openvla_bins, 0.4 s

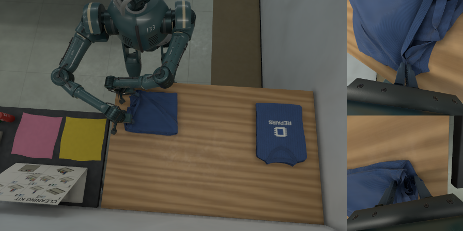R -269 38 1234, 16 23 96, -98 -3 17, 49. L -225 -126 1267, 49 22 84, -87 5 50, 4. Base. Camera 2018, -1 -22 -98

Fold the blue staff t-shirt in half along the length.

131 128 129 128 128 128 63 128 128 128 128 128 128 0 128 128 128
